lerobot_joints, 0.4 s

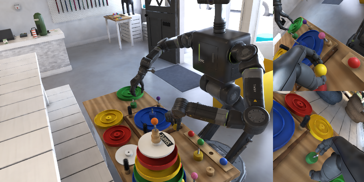R joints -2 72 -15 123 45 -53 35, 388 -339 109, -1 1 -100, 99 15 0, 49, tips 15 15 125, 24 79 126, 7 79 126, -10 40 66, -21 39 60. L joints 49 43 -62 105 89 -70 -54, 368 103 97, -1 0 -100, 22 98 0, 29, tips 15 -24 124, 24 -68 125, 6 -68 125, -10 -42 56, -22 -42 51. Torso joints 288. Base. Camera 890 879 845, -33 -81 -48, -90 42 -10
{"right_j1.pos": -1.6, "right_j2.pos": 71.8, "right_j3.pos": -14.5, "right_j4.pos": 123.3, "right_j5.pos": 44.7, "right_j6.pos": -53.1, "right_j7.pos": 35.1, "right_grip.pos": 51, "right_thumb_x.pos": 15.0, "right_thumb_y.pos": 14.5, "right_thumb_z.pos": 124.6, "right_index_x.pos": 23.8, "right_index_y.pos": 78.8, "right_index_z.pos": 125.8, "right_middle_x.pos": 6.8, "right_middle_y.pos": 79.0, "right_middle_z.pos": 125.6, "right_ring_x.pos": -9.9, "right_ring_y.pos": 40.1, "right_ring_z.pos": 66.0, "right_little_x.pos": -21.3, "right_little_y.pos": 39.1, "right_little_z.pos": 59.6, "left_j1.pos": 49.3, "left_j2.pos": 43.1, "left_j3.pos": -61.8, "left_j4.pos": 105.2, "left_j5.pos": 89.2, "left_j6.pos": -70.4, "left_j7.pos": -53.5, "left_grip.pos": 31, "left_thumb_x.pos": 15.4, "left_thumb_y.pos": -23.7, "left_thumb_z.pos": 124.1, "left_index_x.pos": 23.6, "left_index_y.pos": -68.0, "left_index_z.pos": 125.0, "left_middle_x.pos": 6.4, "left_middle_y.pos": -68.3, "left_middle_z.pos": 125.0, "left_ring_x.pos": -9.9, "left_ring_y.pos": -42.0, "left_ring_z.pos": 56.3, "left_little_x.pos": -21.7, "left_little_y.pos": -41.9, "left_little_z.pos": 50.8, "t1.pos": 288.2, "forward.pos": 0.0, "left.pos": 0.0, "turn_left.pos": 0.0}

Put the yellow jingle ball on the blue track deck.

{"right_j1.pos": -24.3, "right_j2.pos": 93.3, "right_j3.pos": -9.6, "right_j4.pos": 111.2, "right_j5.pos": 40.1, "right_j6.pos": -26.9, "right_j7.pos": 58.0, "right_grip.pos": 51, "right_thumb_x.pos": 14.8, "right_thumb_y.pos": 14.5, "right_thumb_z.pos": 124.6, "right_index_x.pos": 24.2, "right_index_y.pos": 79.0, "right_index_z.pos": 125.8, "right_middle_x.pos": 6.8, "right_middle_y.pos": 78.9, "right_middle_z.pos": 125.6, "right_ring_x.pos": -10.0, "right_ring_y.pos": 39.8, "right_ring_z.pos": 65.8, "right_little_x.pos": -21.0, "right_little_y.pos": 39.0, "right_little_z.pos": 59.5, "left_j1.pos": 55.1, "left_j2.pos": 22.4, "left_j3.pos": -68.9, "left_j4.pos": 93.7, "left_j5.pos": 89.3, "left_j6.pos": -79.3, "left_j7.pos": -64.9, "left_grip.pos": 15, "left_thumb_x.pos": 16.2, "left_thumb_y.pos": -38.4, "left_thumb_z.pos": 120.7, "left_index_x.pos": 22.5, "left_index_y.pos": -60.5, "left_index_z.pos": 123.2, "left_middle_x.pos": 6.3, "left_middle_y.pos": -60.7, "left_middle_z.pos": 122.7, "left_ring_x.pos": -10.1, "left_ring_y.pos": -42.2, "left_ring_z.pos": 56.1, "left_little_x.pos": -21.2, "left_little_y.pos": -41.4, "left_little_z.pos": 51.6, "t1.pos": 290.3, "forward.pos": -0.1, "left.pos": 0.1, "turn_left.pos": 0.0}
